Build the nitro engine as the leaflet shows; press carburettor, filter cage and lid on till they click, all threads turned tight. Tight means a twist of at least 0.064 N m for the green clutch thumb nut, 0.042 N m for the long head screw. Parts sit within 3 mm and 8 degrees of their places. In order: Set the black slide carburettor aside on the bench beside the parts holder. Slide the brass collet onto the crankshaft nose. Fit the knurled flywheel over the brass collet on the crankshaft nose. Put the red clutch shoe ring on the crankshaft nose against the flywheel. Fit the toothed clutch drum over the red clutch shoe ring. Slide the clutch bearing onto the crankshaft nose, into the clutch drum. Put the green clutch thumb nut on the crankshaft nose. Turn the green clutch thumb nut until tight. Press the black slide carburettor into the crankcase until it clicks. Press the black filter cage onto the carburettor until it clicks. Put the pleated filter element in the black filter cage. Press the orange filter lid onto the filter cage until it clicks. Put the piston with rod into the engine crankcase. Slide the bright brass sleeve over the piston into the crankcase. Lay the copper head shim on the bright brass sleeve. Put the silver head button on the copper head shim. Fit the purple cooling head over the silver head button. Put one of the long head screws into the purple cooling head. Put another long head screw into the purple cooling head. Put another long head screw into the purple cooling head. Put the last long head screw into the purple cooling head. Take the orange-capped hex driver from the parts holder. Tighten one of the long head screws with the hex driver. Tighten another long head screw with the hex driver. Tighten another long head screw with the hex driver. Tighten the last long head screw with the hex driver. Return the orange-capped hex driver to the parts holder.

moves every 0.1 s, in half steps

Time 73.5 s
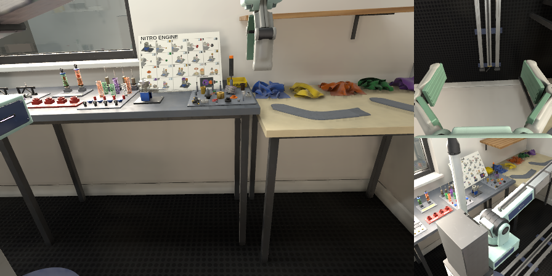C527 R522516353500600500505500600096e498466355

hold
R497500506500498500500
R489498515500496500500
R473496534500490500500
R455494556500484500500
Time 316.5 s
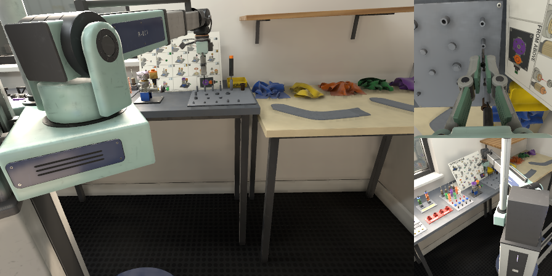C527 R495551541500600500503500600006e486496518

R427424468
R400424456
R379424446
R366426439
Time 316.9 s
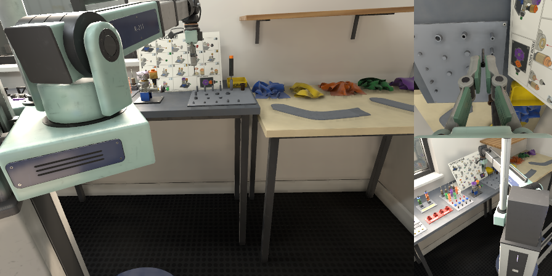C527 R482539536501600500503500600005e475486512

R360426438500500502500
R358428438
R356432438
R358440438
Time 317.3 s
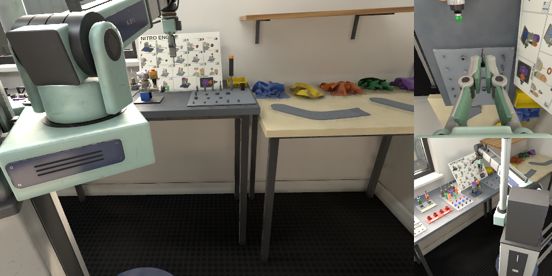C527 R460528526500600500503500600005e456476502

R360462438
R368488441
R389514449
R412532461
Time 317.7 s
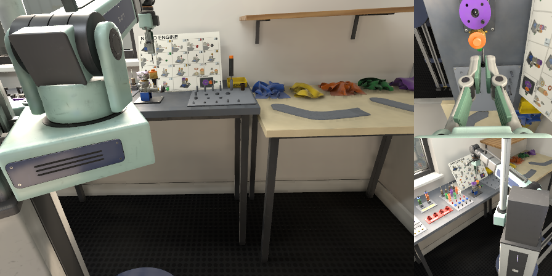C527 R439524517500600500503500600005e439473493

R444536475
R469530487
hold
R494510499
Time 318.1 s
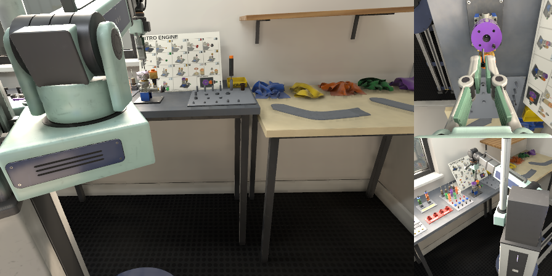C527 R432528514500600500503500600005e433478490

hold
hold
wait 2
R502502498
R501504494
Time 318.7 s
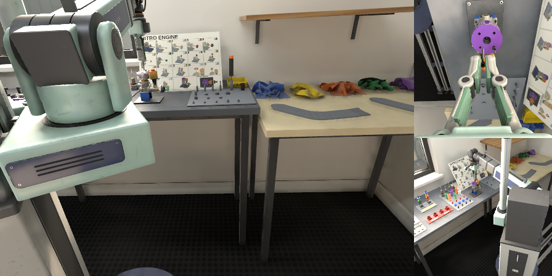C527 R432529514500600500503500600005e433478490

R501508492
R501510492
R499512494
R500514498
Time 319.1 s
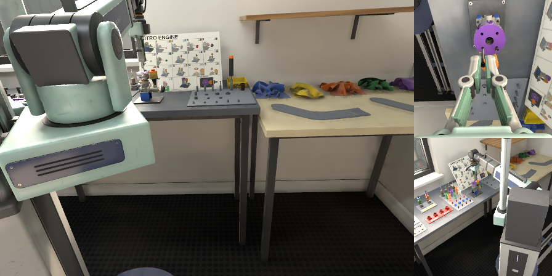C527 R432530513500600500503500600005e433479489

R500514498
R500516500
R500516500
R500516500
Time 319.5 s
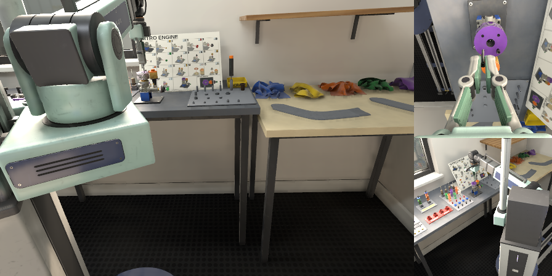C527 R432533513500600500503500600005e433481488

R500516500
R500516500
R500516500
R500514500
